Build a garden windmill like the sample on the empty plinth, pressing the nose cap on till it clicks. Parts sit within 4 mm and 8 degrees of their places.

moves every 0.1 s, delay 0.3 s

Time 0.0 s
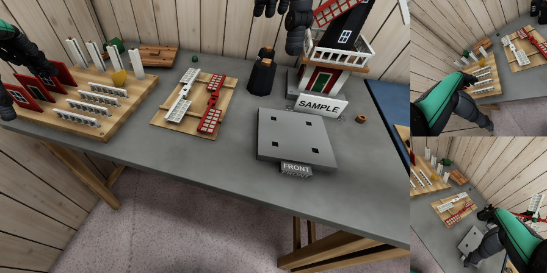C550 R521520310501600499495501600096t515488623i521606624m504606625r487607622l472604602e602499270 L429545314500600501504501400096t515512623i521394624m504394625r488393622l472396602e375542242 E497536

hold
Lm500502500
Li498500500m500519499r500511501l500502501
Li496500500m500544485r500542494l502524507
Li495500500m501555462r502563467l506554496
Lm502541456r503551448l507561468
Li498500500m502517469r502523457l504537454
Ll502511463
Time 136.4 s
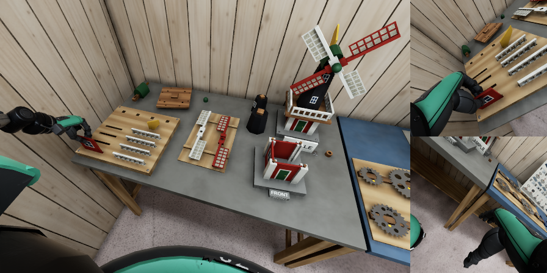C550 R615666222500600500529500596096t515488623i521606624m504606625r487607622l472604602e541587167 L383633363499600502471501404001t515461624i523446626m507445625r490460562l479460555e378536273 E517549

L500465500
L501468500
L501476500r499499499l500499499
L500487500
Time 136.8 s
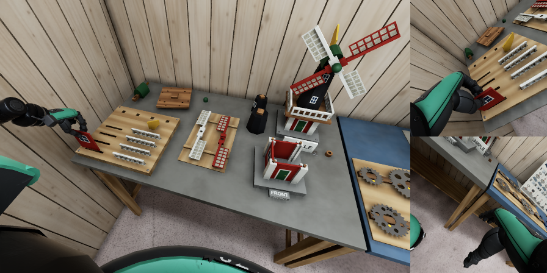C550 R615666222500600500529500596096t515488623i521606624m504606625r487607622l472604602e541587167 L383626363499600502471501404001t515461624i523445626m507446625r490460559l479460553e377533268 E517549

hold
Lr500499499
hold
hold
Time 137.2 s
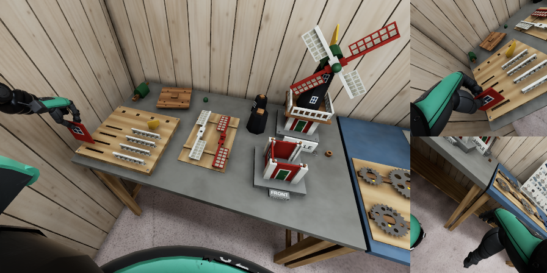C550 R615666222500600500529500596096t515488623i521606624m504606625r487607622l472604602e541587167 L383614363499600502471502404001t515461624i523445626m507446625r490458557l478459552e376530264 E517549

B499497499
B499491496
B498483493
B497477491
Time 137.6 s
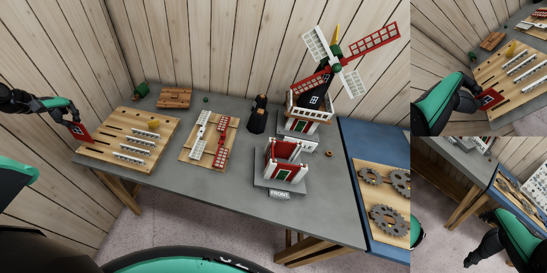C550 R615666222500600500529500596096t515488623i521606624m504606625r487607622l472604602e541587167 L383614363499600502471501404001t515461624i523445626m507446625r490457556l478459551e376530264 E517549

B496471488
L503497499 B495465485
B494460483
B493456482
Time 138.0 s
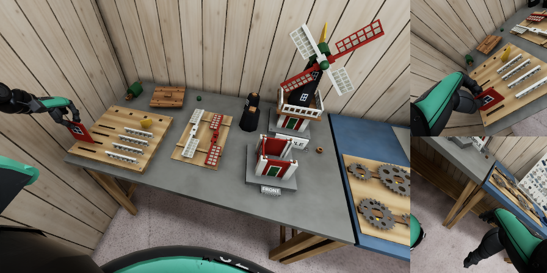C550 R615666222500600500529500596096t515488623i521606624m504606625r487607622l472604602e541587167 L383614363500600501471501404001t515461624i523445626m507446625r490457556l478459551e375530264 E517549

B493453480
B492449478
B492447478
B492446478
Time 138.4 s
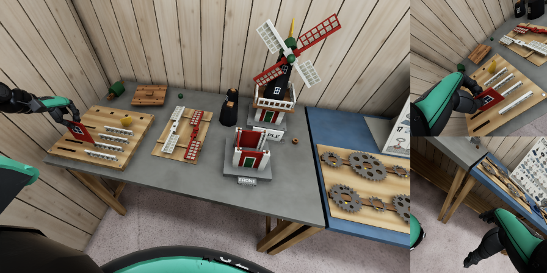C550 R615666222500600500529500596096t515488623i521606624m504606625r487607622l472604602e540587168 L383614363500600502471501404001t515461624i523445626m507446625r490457556l478459551e374530264 E517549

B492446477
B492446477
B492447478
B492450479
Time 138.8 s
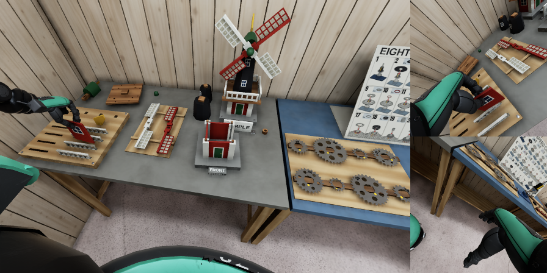C550 R615666222500600500529500596096t515488623i521606624m504606625r487607622l472604602e539587168 L383613363499600502471501404001t515461624i523445626m507446625r490457556l478459551e373530265 E517549

B493453480
B494458482
B495462484
B495467487
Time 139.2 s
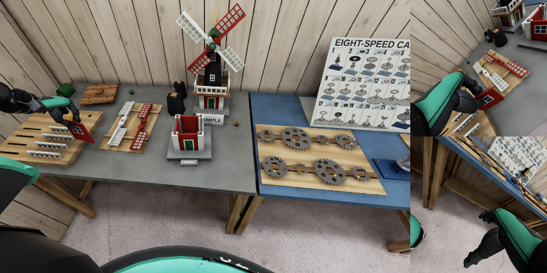C550 R615666222500600500529500596096t515488623i521606624m504606625r487607622l472604602e539587168 L383613363499600502471501404001t515461624i523445626m507446625r490457556l478459551e373530265 E517549

B496473489
B497480491
B498487494
B499493497
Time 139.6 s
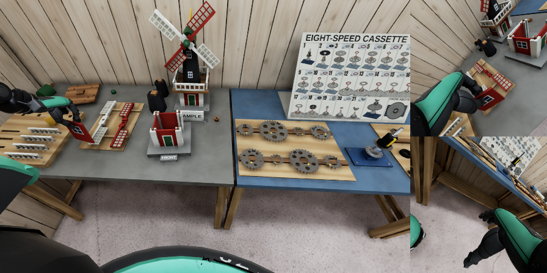C550 R615666222500600500529500596096t515488623i521606624m504606625r487607622l472604602e541587167 L383613363499600502471501404001t515461624i523445626m507446625r490457556l478459551e375530264 E517549

hold
hold
hold
hold
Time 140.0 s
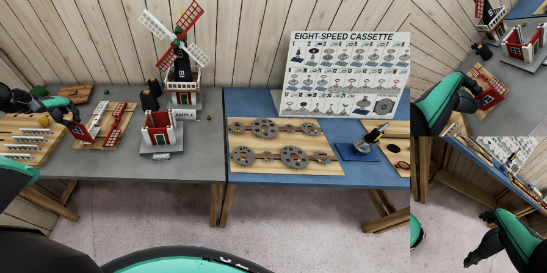C550 R615666223500600500529500596096t515488623i521606624m504606625r487607622l472604602e541587167 L383613363499600502471501404001t515461624i523445626m507446625r490457556l478459551e375530265 E517549

hold
L505490501500498500500
L510481504499495500500
L517479506497491499500
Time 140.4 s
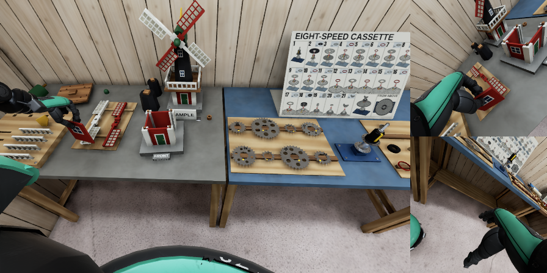C550 R615666222500600500529500596096t515488623i521606624m504606625r487607622l472604602e541587167 L383614363500600502471501404001t515461624i523445626m507446625r490457556l478459551e376530264 E517549

L522482507496486498500
L523485507495483498500
L521488508495482499500
L520490508495482499500
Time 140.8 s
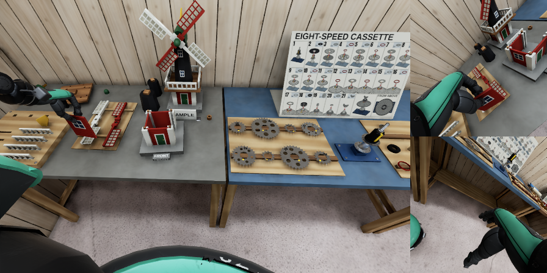C550 R615666222500600500529500596096t515488623i521606624m504606625r487607622l472604602e541587167 L387608365500600500478500402001t515461624i523445626m507446625r490457556l478459551e376528264 E517549

L520491507496481498500
L521491507496481498500
L521492508495482498500
L521493508495482498500
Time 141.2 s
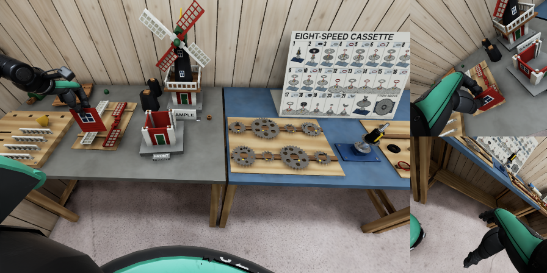C550 R615666222500600500529500596096t515488623i521606624m504606625r487607622l472604602e541587167 L397602368505600493506492400001t515461624i523445626m507446625r490457556l478459551e376529267 E517549

L521493507496482499500
L521493507496482499500
L521494507495482498500
L521495507495482498500
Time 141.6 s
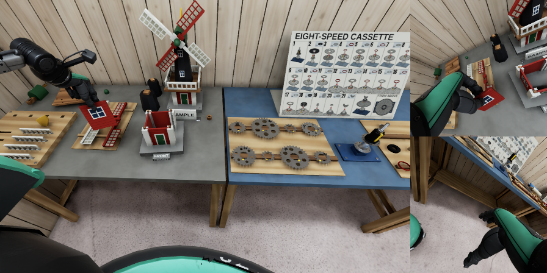C550 R615666222500600500529500596096t515488623i521606624m504606625r487607622l472604602e541587167 L406599371511599488532485406001t515461624i523445626m507446625r490457556l478459551e378532274 E517549

L522496507495482499500
L522496508495482499500
L522496507495482499500
L521496507495482499500
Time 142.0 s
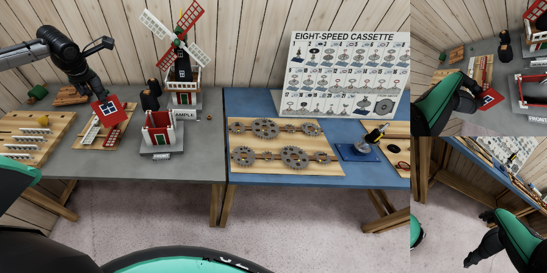C550 R615666222500600500529500596096t515488623i521606624m504606625r487607622l472604602e541587167 L416596373517597485555478419001t515461624i523445626m507446625r490457556l478459551e382537282 E517549

L521497507495482498500
L521498507495482498500
L522498507496483499500e520504522
L522498507496483499500
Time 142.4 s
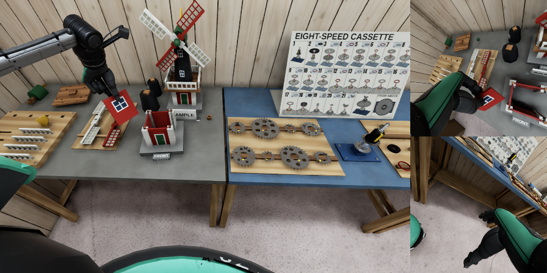C550 R615666222500600500529500596096t515488623i521606624m504606625r487607622l472604602e541587167 L425595376524596483573471439001t515461624i523445626m507446625r490457556l478459551e389542293 E517549

L522498507495482498500
L521499506495482498500
L521500506496482499500
L522501507496482499500
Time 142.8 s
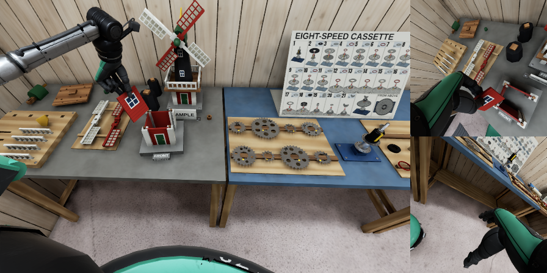C550 R615666222500600500529500596096t515488623i521606624m504606625r487607622l472604602e541587167 L435594379531594484586465462001t515461624i523445626m507446625r490457556l478459551e397545302 E517549

L522502507495482498500
L524504507495483498500
L525507508496484499500
L522512507497488499500
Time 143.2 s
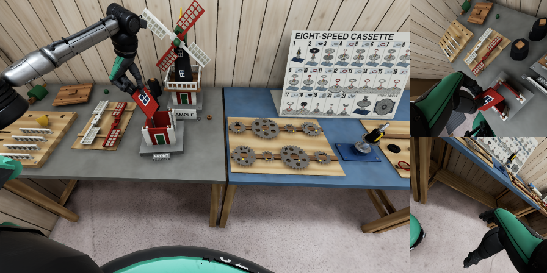C550 R615666222500600500529500596096t515488623i521606624m504606625r487607622l472604602e541586167 L443594382536592487591462485001t515461624i523445626m507446625r490457556l478459551e407547310 E517549

L517516505499492499500
L510518503
L503516501500499500500
L500509500
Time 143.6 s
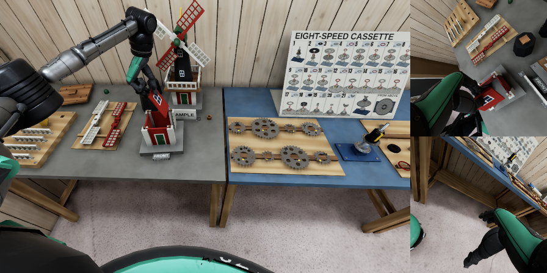C550 R615666222500600500529500596096t515488623i521606624m504606625r487607622l472604602e541586167 L454598385542590489591459509001t515461624i523445626m507446625r490457556l478459551e419549315 E517549

hold
L500500500
hold
hold
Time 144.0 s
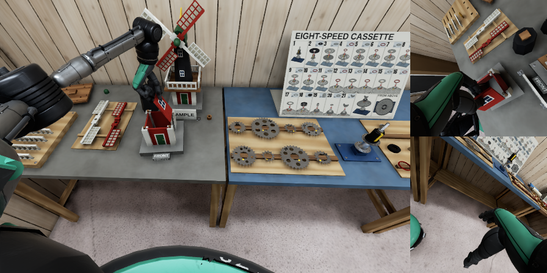C550 R615666222500600500529500596096t515488623i521606624m504606625r487607622l472604602e541587167 L455604386542590490591459511001t515461624i523445626m507446625r490457556l478459551e422551316 E517549

L500500500500500501500
L500501500500501503500
L501502501500501504500
L501502501500501503500
L501502500500501502500
L500503500
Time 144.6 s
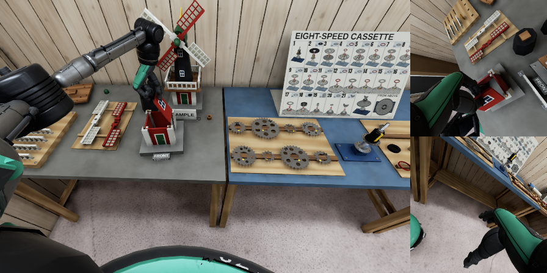C550 R615666222500600500529500596096t515488623i521606624m504606625r487607622l472604602e541587167 L455604386539591490592462511001t515461624i523445626m507446625r490457556l478459551e423551316 E517549

L500504500
L499505500
L499503501499499500500
L498501502499498500500
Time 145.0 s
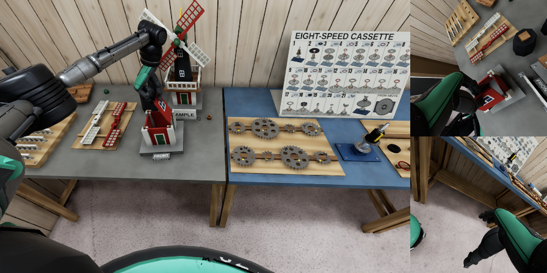C550 R615666222500600500529500596096t515488623i521606624m504606625r487607622l472604602e541587167 L455605386537592490593464510001t515461624i523445626m507446625r490457556l478459551e424551317 E517549

L498500503
L499500502501499500500
L500501498505499500500
L500502494508500501500
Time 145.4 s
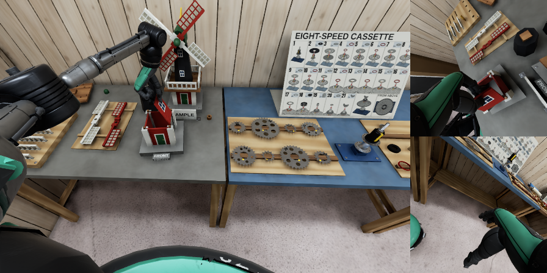C550 R615666222500600500529500596096t515488623i521606624m504606625r487607622l472604602e541587167 L455607387537592489593464512001t515461624i523446626m507446625r490457556l478459551e425552317 E517549

L500503492510500501500
L501503492509500500500e479501490
L500501495506501500500
L500500498502502501500
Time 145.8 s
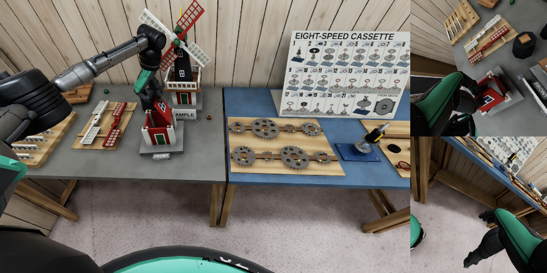C550 R615666222500600500529500596096t515488623i521606624m504606625r487607622l472604602e541587167 L455607386536593497593464509001t515461624i523446626m507446625r490457556l478459551e421553315 E517549

L505499499500502507500
L511498500499501513500
L516497500498500517500
L519498500498500520500t502480492i499510496m498511494
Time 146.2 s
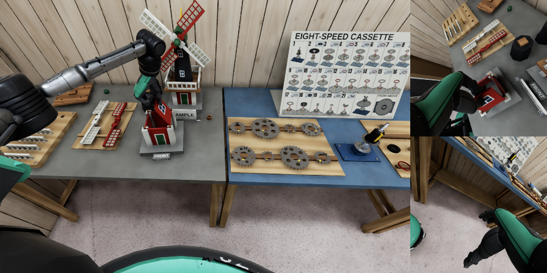C550 R615666222500600500529500596096t515488623i521606624m504606625r487607622l472604602e541587167 L455608384535594503594465505001t515461624i523445626m507446625r490457556l478459551e415553313 E517549

L520500500499500521500
L519502501499500519500
L512501501499500512500
L505500500
